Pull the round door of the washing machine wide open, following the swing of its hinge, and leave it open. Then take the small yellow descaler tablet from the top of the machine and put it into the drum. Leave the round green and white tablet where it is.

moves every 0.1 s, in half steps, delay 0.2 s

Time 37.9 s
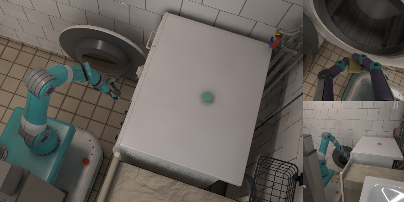C568 R479875404556583495518483403012t500485622i510504622m490519622e419779373

R527532500496504500500
R542552500494504501500
R555566498492504502500
R563578497491506500500t500509496
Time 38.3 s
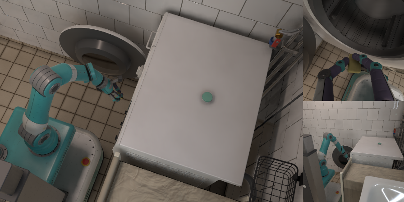C568 R484881404555583492516480403012t500485622i510504622m490519622e425783378

R568582494492506497500t500510495i500499500m500488496
R573582491492506497500t500511495m500487496
R575580491494504496500t500511495i500498499m500486495
R576576488495504494500
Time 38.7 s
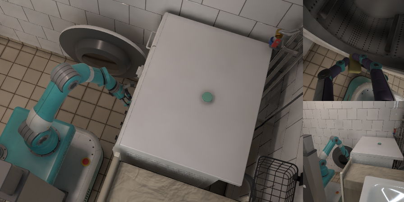C568 R499898402555582484511473404012t500485621i510504622m490519622e440797386

R578574487495504494500
R579574484496504491500
R579572484495504489500
R578572483497504488500
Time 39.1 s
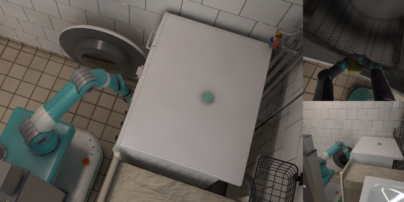C568 R513912400557580479508470405011t500486621i510503622m490519622e450810389

R577570481497502488500
R572566479497502488500
R567562479498502487500
R563558479501500488500i500500501m500485495
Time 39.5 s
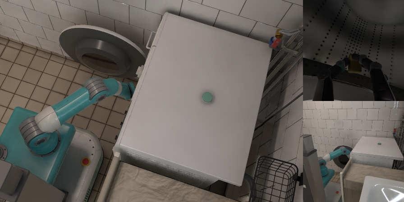C568 R531929395562574474502466406011t500486621i510503622m490519622e462835388

R556554478502498490500
R546550480503498492500
R537548485504498494500
R527544487507498497500
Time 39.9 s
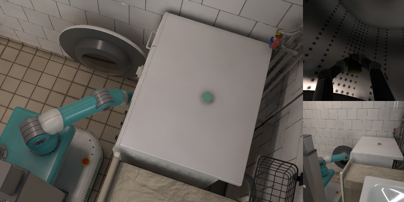C568 R543941390567570475500466406011t500486621i510503623m490519622e465853383

R518540491509496500500
R512532497511496504500t500509497i500501500m500486496
R506524499509498505500t500507497m500488496
R503512501
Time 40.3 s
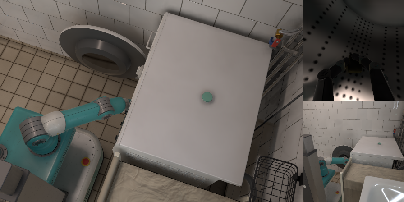C568 R547949388567571479501471404011t500486621i510503623m490519622e465862380

R500504500503498501500
hold
Rt500509497
R500502500t500507497m500490497
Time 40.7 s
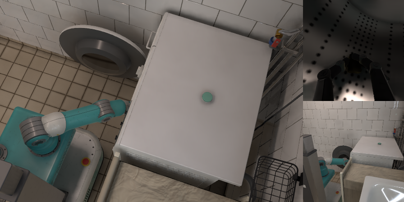C568 R547951388566573483503474403012t500485621i510503622m490519622e465865378

Rt500502499m500497499
Rt500499500m500501500
Rt500498500i500502500m500502500
Rt500497500i500504500m500503500
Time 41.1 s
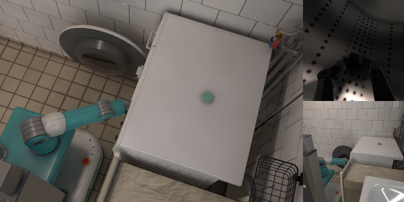C568 R547951388566573483503474403013t500484621i510503622m490521623e465865378

Rt500496500i500505500m500504500
Rt500489501i500521501m500510501
Rt500491501i500520501m500507501
Rm500503500
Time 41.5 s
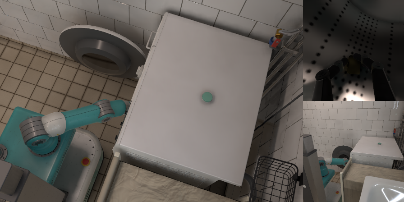C568 R547951388566573483503474403024t500479621i510510623m490525623e465865378

Ri500508500m500498500
R500498500t500498500
R500492500496502497500t500498500m500498500
R498484501493502495500
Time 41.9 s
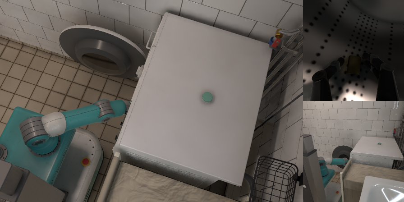C568 R547951388566573483503474403039t500473622i510526623m490528623e465865378

R493474503492502493500
R490466507493504495500
R483458510
R473454513496502500500
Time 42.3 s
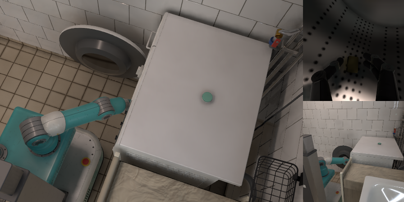C568 R546946388569569478500470405040t500472622i510526623m490527623e465860381

R463450515496500502500
R455452517500500504500
R444448518501500506500
R438446519502498508500
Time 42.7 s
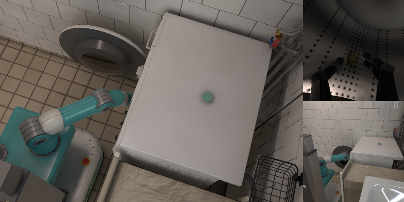C568 R539936392568569477500468405040t500472622i510526623m490527623e464845385

R432444519504496509500
R425444518504496509500
R418440519504496509500
R413438517506496508500
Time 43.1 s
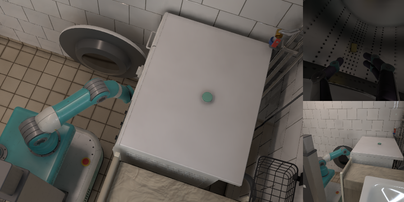C568 R527926395565573480504470405040t500472622i510526623m490527623e461831388

R408438517506496508500
R408438515506496508500
R404438513505496506500
R406440512507494505500
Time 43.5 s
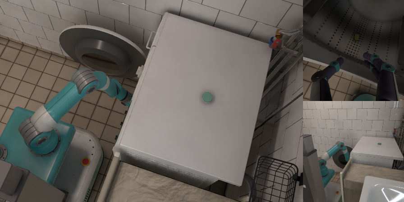C568 R505911400562577486509475403040t500472622i510526623m490527623e448808390

R408444511506494504500
R415450508506494504500
R434462505504496503500
R454474502503498501500
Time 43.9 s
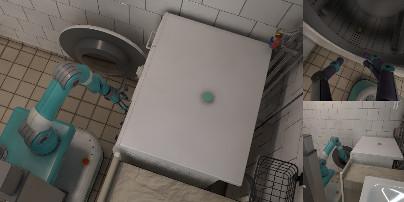C568 R486899402561579493514480403040t500472622i510526623m490527623e434793387

R477488502
R494496501501500502500
R500500500
hold
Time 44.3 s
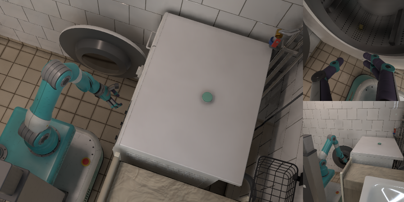C568 R480895403561579494515482403040t500472622i510526623m490527623e429790386

hold
hold
hold
hold
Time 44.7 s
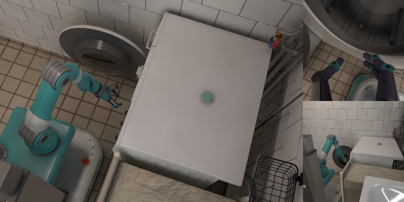C568 R480895403560580494515482403040t500472622i510526623m490527623e429789386

hold
hold
hold
hold
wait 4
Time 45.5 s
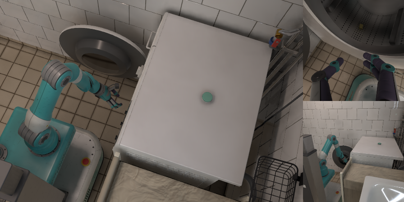C568 R480895403560580494515482403040t500472622i510526623m490527623e429789386

hold
hold
hold
hold
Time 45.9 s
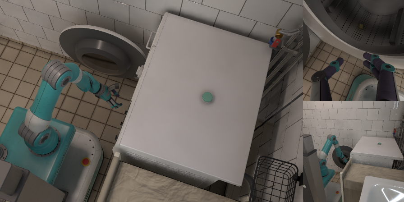C568 R480895403560580494515482403040t500472622i510526623m490527623e429789386

done
